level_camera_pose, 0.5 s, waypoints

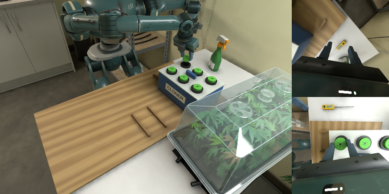R 214 480 820, 25 93 29, 75 1 -66, 39. L 255 515 1028, 0 100 2, 45 -2 89, 52. Base. Camera 681, 1 68 73, 100 -1 0
R554620455525593529575501434039 L564629507500600502545498589052 B500500500

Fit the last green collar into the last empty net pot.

R554625455525593529575501434037
